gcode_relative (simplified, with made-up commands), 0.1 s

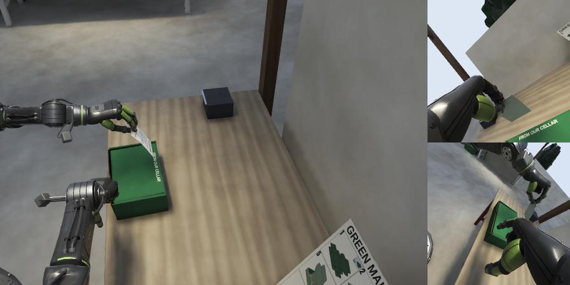R 401 -157 166, 5 6 -100, 54 84 8, 56, tips 15 0 124, 27 102 125, 6 40 64, -10 38 59, -21 38 55. L 597 0 245, 60 -26 -76, -69 31 -65, 0, tips 15 -39 123, 23 -51 124, 6 -51 124, -10 -42 56, -22 -42 51. Base. Camera 230 -855 989, 47 58 -67, 78 -62 1

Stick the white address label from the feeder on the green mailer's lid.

T1 G91 G1 X0.0 Y0.0 Z0.0 A0.0 B0.0 C0.0 S56.4
M100 (base) -6.8 -5.7 0.4
